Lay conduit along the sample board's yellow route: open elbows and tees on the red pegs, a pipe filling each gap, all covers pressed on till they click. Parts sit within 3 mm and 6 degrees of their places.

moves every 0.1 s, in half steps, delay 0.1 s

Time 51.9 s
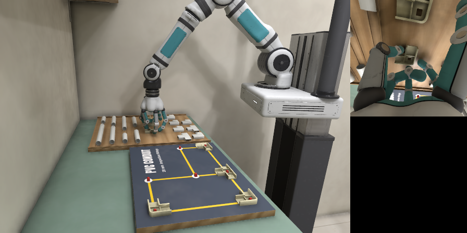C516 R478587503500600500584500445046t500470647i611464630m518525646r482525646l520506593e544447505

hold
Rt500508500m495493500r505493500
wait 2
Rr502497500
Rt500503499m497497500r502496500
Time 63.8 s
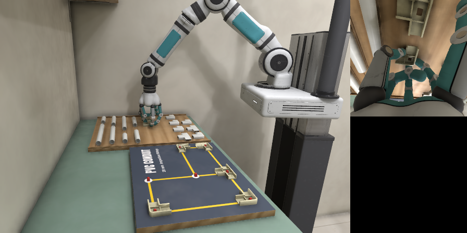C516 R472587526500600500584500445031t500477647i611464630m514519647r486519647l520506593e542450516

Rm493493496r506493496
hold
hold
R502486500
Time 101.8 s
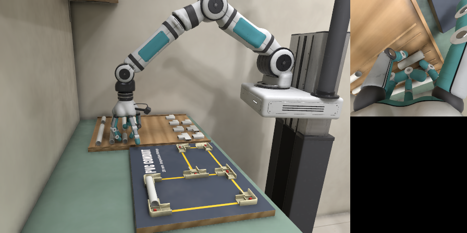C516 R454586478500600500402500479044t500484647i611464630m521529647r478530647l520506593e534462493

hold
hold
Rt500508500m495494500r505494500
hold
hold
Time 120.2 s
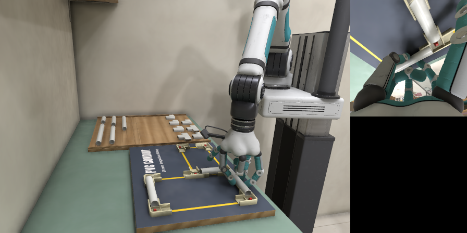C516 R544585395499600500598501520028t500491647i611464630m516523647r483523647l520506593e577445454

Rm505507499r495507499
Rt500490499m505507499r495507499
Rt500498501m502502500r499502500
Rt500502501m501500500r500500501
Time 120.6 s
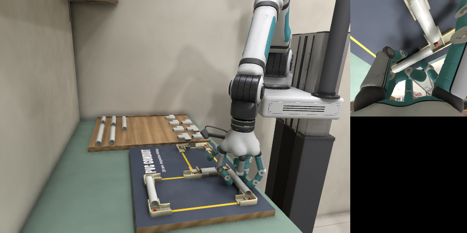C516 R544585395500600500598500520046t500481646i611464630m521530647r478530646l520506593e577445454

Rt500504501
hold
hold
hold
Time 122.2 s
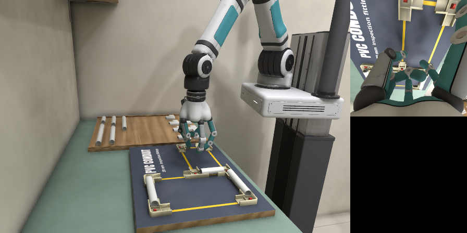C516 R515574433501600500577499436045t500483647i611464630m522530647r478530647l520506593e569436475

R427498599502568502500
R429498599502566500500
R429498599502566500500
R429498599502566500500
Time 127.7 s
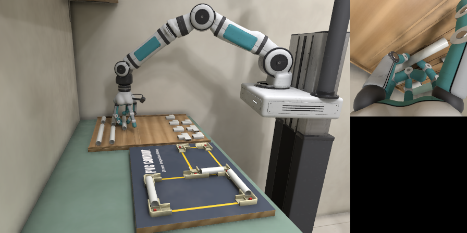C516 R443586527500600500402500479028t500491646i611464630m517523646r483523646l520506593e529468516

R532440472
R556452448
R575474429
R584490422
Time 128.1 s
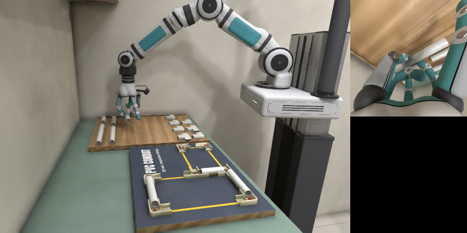C516 R450575520500600500402500479028t500491646i611464630m517523646r483523646l520506593e536457513

R586496422
R586498422
R586498422
R586498422
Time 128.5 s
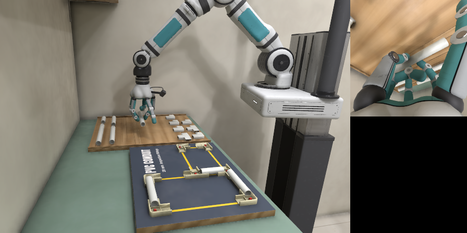C516 R469574502499600500402500479028t500491646i611464630m517523646r483523646l520506593e547445505

R586498422
R586498422
R586498424498502500500
R586498424
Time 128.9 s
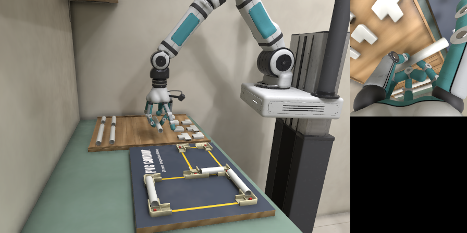C516 R488574485499600500402500479028t500491646i611464630m517523646r483523646l520506593e557437498

R584498422
R584498422
R586498424
R586498424
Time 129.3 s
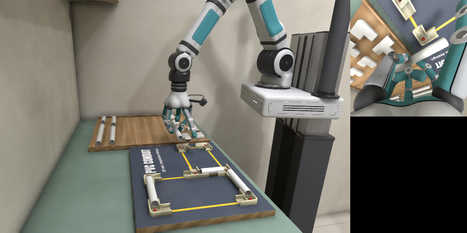C516 R507574467499600500402499480028t500491646i611464630m517523646r483523646l520506593e567433491

R586498422
R584498422
R582500423498500498500
R571508437
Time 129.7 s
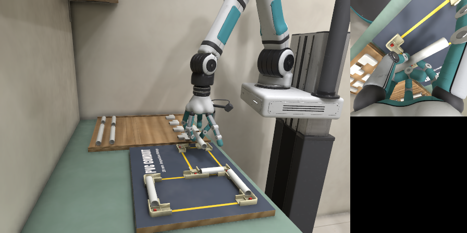C516 R526574450499600500402499480028t500491646i611464630m517523646r483523646l520506593e576430485

R554516450
R534526470
R517532485
R506520496
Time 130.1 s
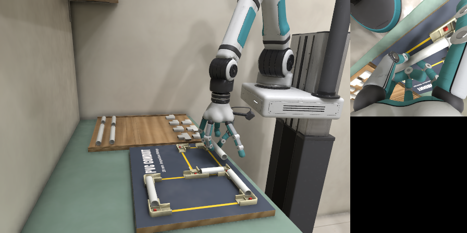C516 R538578438500600500402500480028t500491646i611464630m517523646r483523646l520506593e579431479

R502506500
hold
hold
hold
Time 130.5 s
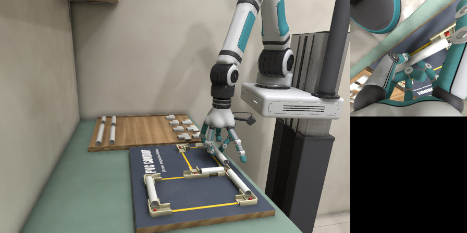C516 R539581437500600500402500480028t500491646i611464630m517523646r483523646l520506593e577432477

hold
R500498502
hold
R500498502
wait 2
R502504504504500500500
R500508504508500503500
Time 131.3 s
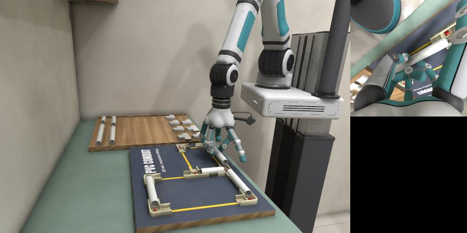C516 R538581438500600500402500480028t500491646i611464630m517523646r483523646l520506593e577432477

R500510502506500502500
R502510502504500500500
R502506498
R502502496
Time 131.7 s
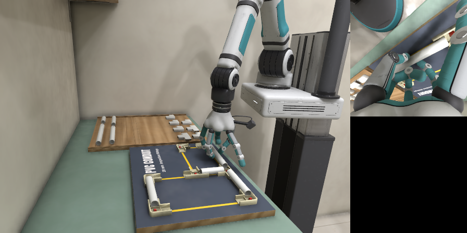C516 R538584438499600505402500480028t500491646i611464630m517523646r483523646l520506593e576434474

R502502498496500500500
R502504502494500500500
R502504506494500500500
R502502506496500500500
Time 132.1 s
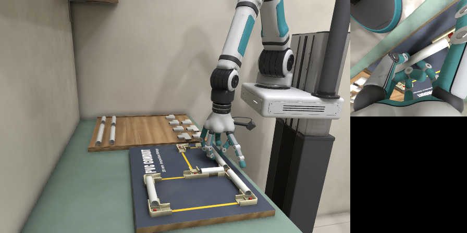C516 R538585437500600502402500480028t500491646i611464630m517523646r483523646l520506593e575434474

hold
R500500502498500500500
hold
R502498502
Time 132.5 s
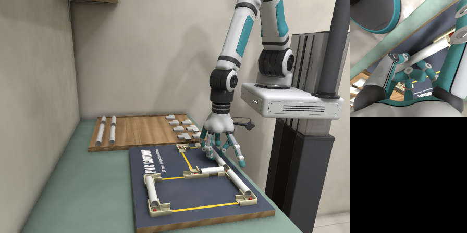C516 R538585438500600500402500480027t500491646i611464630m517523646r484523646l520506593e574434474

hold
hold
hold
Rt500490499m505507499r495507499
Rm504506498r496506498
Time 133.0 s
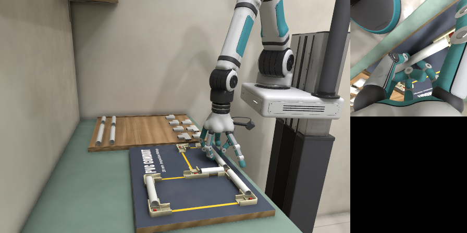C516 R538585438500600500402500480028t500491646i611464630m517523646r483523646l520506593e575434474

Rt500489499m504506498r496506498
Rt500496501m504506501r496506501
Rt500501501m502503502r498503502
Rt500503501m501501502r499501502
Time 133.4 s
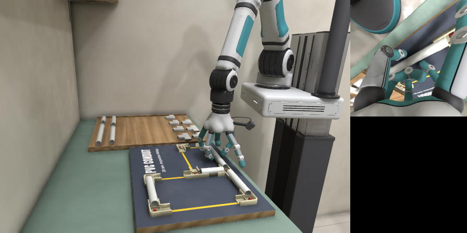C516 R538585438500600500402500480047t500480645i611464630m522530645r478530645l520506593e575434474

Rt500503501
hold
Rm499499500
hold
hold
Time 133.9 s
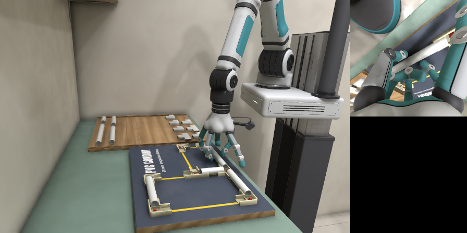C516 R538585438500600500402500480044t500484647i611464630m522530646r478530646l520506593e575434474

R502484502
R498470502
R483456511
R460452523
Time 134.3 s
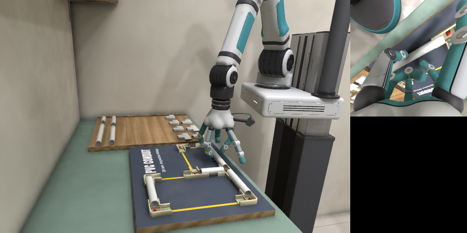C516 R537579438500600500402500480044t500484647i611464630m521529646r478530646l520506593e577432478

R429462539
R404480551
R392492557
R390498558
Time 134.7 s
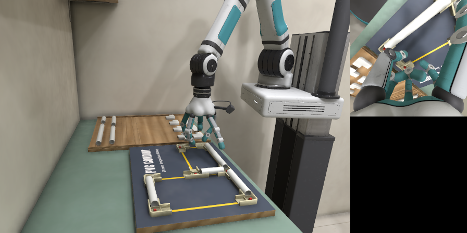C516 R520574447500600499402500480044t500484647i611464630m521529646r478530646l520506593e574431483

R390500558
R392500559
R392498559
R392498559502498502500
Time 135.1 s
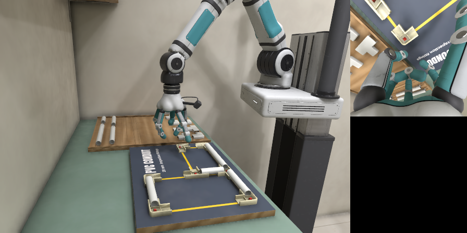C516 R495574459501600499402501480044t500484647i611464630m521529646r478530646l520506593e561437487

R394498557
R394498557
R392498557
R392500559
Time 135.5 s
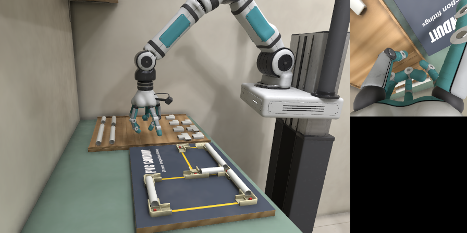C516 R471574471501600500402501479044t500484647i611464630m521529646r478530646l520506593e549445491

R394498559
R398500555
R413508546500500502500
R431516537
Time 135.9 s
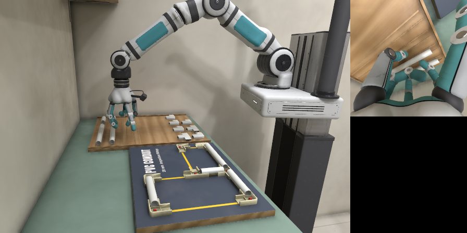C516 R447575483501600500402501479044t500484647i611464630m521529646r478530646l520506593e536458496

R458524525
R481530513
R496520504
hold
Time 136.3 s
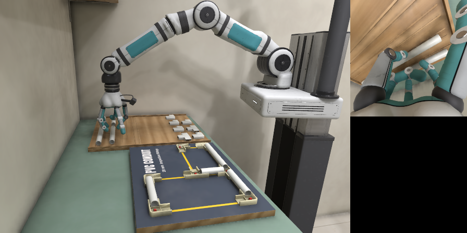C516 R439581488501600500402501479044t500484647i611464630m521529646r478530646l520506593e529469498

hold
hold
R502510502
R502520502
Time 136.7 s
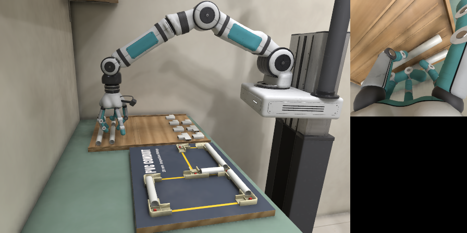C516 R439581487500600500402500479044t500484647i611464630m521529646r478530646l520506593e528470498

R502522502
R502518502
R502514502
R502508502
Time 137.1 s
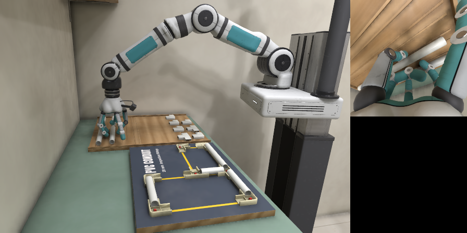C516 R439586488500600500402500479044t500484647i611464630m521529646r478530646l520506593e527472498

hold
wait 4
R504498502
hold
hold
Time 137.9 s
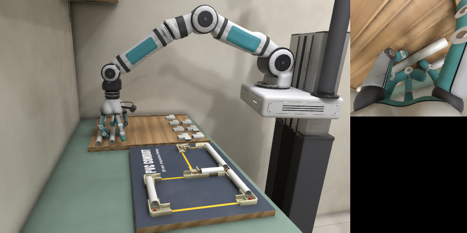C516 R439587488500600500402500479044t500484647i611464630m521529646r478530646l520506593e527473498

hold
Rt500508500m495494500r505493500
hold
hold
hold
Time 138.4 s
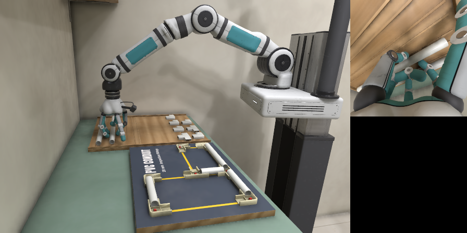C516 R439587488500600500402500479034t500489647i611464630m518526646r481526647l520506593e527473498

Rt500503499m499498500r502497500
Rt500504498m499496500r502496499
Rt500505498m498495500r503495499
Rt500506497m498494499r503495498
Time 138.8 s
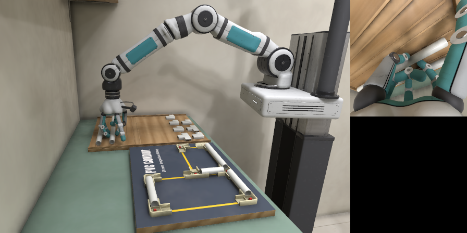C516 R439587488500600500402500479030t500491647i611464630m517524647r483524647l520506593e527473498

Rt500507497r504494498
Rm498494497r504494497
hold
hold
R504484502
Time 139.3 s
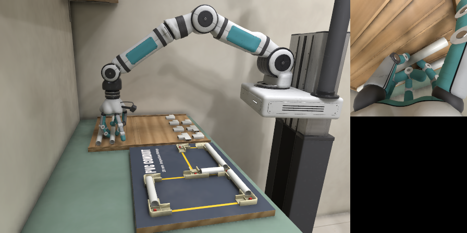C516 R439587488500600500402500479028t500491647i611464630m517523647r484523647l520506593e527473498

R506468500
R519448489
R536438474
R563452454
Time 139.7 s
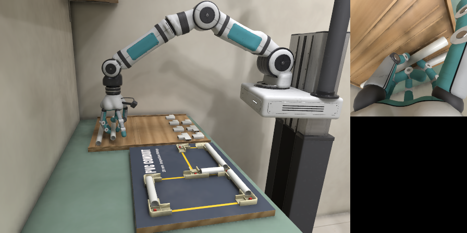C516 R440581487500600500402500479028t500491648i611464630m517523647r484523647l520506593e529468497

R587474438
R595490432
R595496432
R595498432
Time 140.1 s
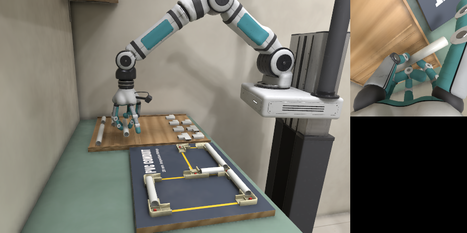C516 R460574472499600500402499479028t500491648i611464630m517523647r484523647l520506593e543451491

R595498432
R597498433
R597496433
R595496432
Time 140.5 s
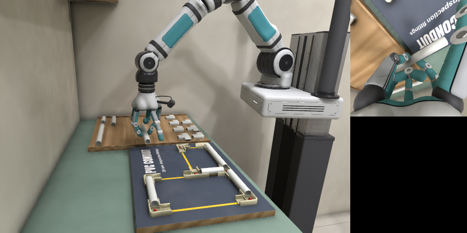C516 R478574459499600500402499480028t500491648i611464630m517523647r484523647l520506593e551445486

R595498432
R595498432
R593500434
R580506443
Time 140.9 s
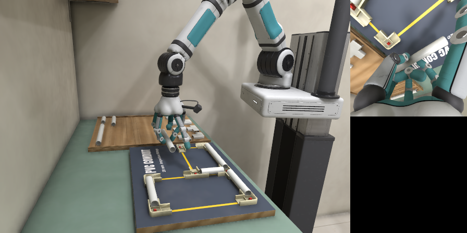C516 R499574443499600500402499479028t500491648i611464630m517523647r484523647l520506593e562439480

R561516458
R538526475
R519530487
R508520497
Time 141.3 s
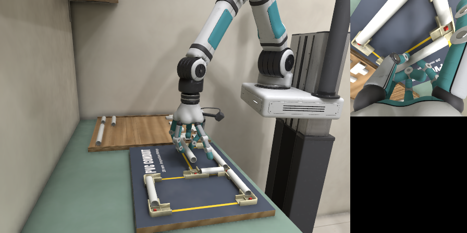C516 R513578433499600500402500480028t500491648i611464630m517523647r484523647l520506593e566438475

hold
hold
hold
R502502504502502500500
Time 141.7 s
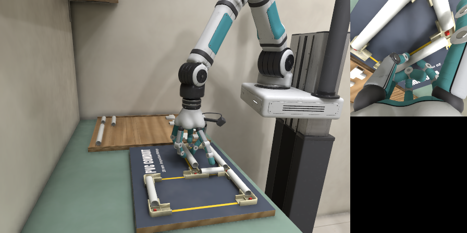C516 R514581432500600500402500479028t500491648i611464630m517523647r484523647l520506593e565440473

R500508504504504500500
R500510504504502502500
R502508502504500502500
R504506498
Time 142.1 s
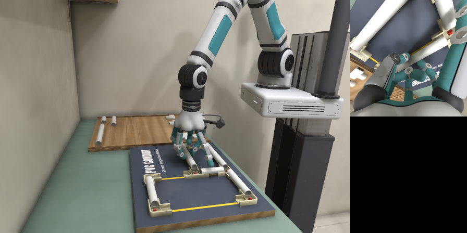C516 R514582433499600502402500481028t500491648i611464630m517523647r484523647l520506593e564441472

R504502494500500500500
R502502496496500500500
R502504502494500500500
R502504506494500500500
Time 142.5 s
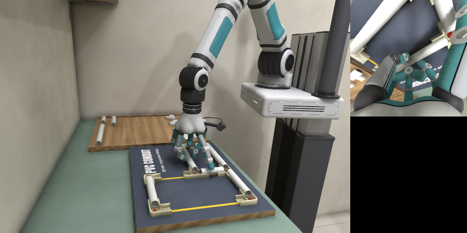C516 R514584432499600502402500481028t500491648i611464630m517523647r484523647l520506593e564441471

R500502504494500500500
hold
R502498504
hold
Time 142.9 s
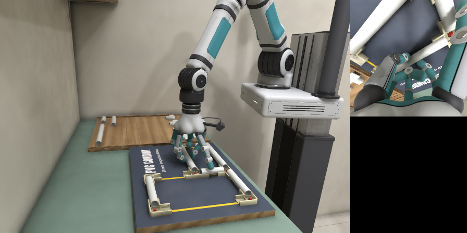C516 R514585432500600499402500481028t500491648i611464630m517523647r484523646l520506593e563441472

hold
Rt500491500m506508500r494508500
Rt500489500m505507499r495507499
Rt500489499m504506498r496506498
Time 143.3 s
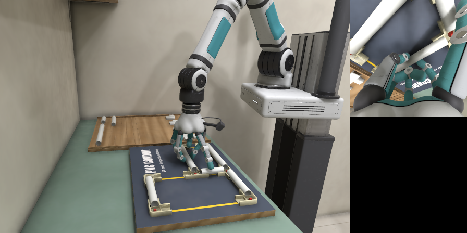C516 R514585432500600499402500481030t500490647i611464630m518523647r483524646l520506593e563441472

Rm503505500r496505500
Rt500501500m501502501r498502501
Rt500503500m500501501r499500501
Rt500504500r500499501
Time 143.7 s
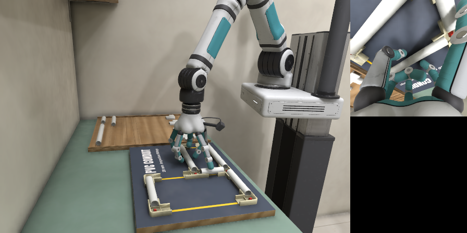C516 R514585432500600499402500481048t500480647i611464630m523530646r478531646l520506593e563441472

hold
hold
hold
R502486500
